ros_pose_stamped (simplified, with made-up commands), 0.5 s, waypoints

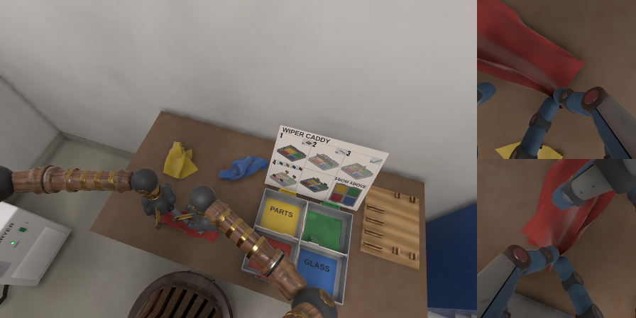R 469 -76 78, -1 0 -100, 97 -24 0, 0, tips 0 -9 179, 115 0 177, 0 9 178, -124 0 174. L 468 119 77, 0 1 -100, -97 26 1, 0, tips 0 8 179, 129 0 171, 0 -9 179, -121 0 176. Base. Camera 257 -259 1090, 45 15 -88, 31 -95 0
right_pose: {position: {x: 0.4686, y: -0.0764, z: 0.0776}, orientation: {x: -0.788, y: -0.616, z: 0.003, w: 0.000}}
right_gripper: {position: 0.0000}
right_thumb: {thumb_x: 0.0000, thumb_y: -0.0093, thumb_z: 0.1788}
right_index: {index_x: 0.1155, index_y: -0.0002, index_z: 0.1772}
right_middle: {middle_x: -0.0002, middle_y: 0.0089, middle_z: 0.1785}
right_ring: {ring_x: -0.1237, ring_y: 0.0000, ring_z: 0.1744}
left_pose: {position: {x: 0.4678, y: 0.1193, z: 0.0765}, orientation: {x: -0.609, y: 0.793, z: 0.004, w: 0.002}}
left_gripper: {position: 0.0000}
left_thumb: {thumb_x: 0.0000, thumb_y: 0.0085, thumb_z: 0.1789}
left_index: {index_x: 0.1293, index_y: 0.0000, index_z: 0.1709}
left_middle: {middle_x: -0.0002, middle_y: -0.0093, middle_z: 0.1789}
left_ring: {ring_x: -0.1207, ring_y: 0.0000, ring_z: 0.1755}
base: {forward: 0.0000, left: 0.0000, turn_left: 0.000}

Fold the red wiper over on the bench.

right_pose: {position: {x: 0.4964, y: -0.0769, z: 0.0594}, orientation: {x: -0.788, y: -0.616, z: 0.001, w: 0.000}}
right_thumb: {thumb_x: 0.0000, thumb_y: 0.0208, thumb_z: 0.1568}
right_index: {index_x: 0.1151, index_y: -0.0002, index_z: 0.1774}
right_middle: {middle_x: -0.0002, middle_y: -0.0311, middle_z: 0.1445}
right_ring: {ring_x: -0.1297, ring_y: 0.0000, ring_z: 0.1706}
left_pose: {position: {x: 0.4964, y: 0.1189, z: 0.0583}, orientation: {x: -0.609, y: 0.793, z: 0.003, w: 0.002}}
left_thumb: {thumb_x: 0.0000, thumb_y: -0.0219, thumb_z: 0.1564}
left_index: {index_x: 0.1303, index_y: 0.0000, index_z: 0.1704}
left_middle: {middle_x: -0.0002, middle_y: 0.0318, middle_z: 0.1437}
left_ring: {ring_x: -0.1204, ring_y: 0.0000, ring_z: 0.1757}
base: {forward: 0.0000, left: -0.0001, turn_left: 0.000}
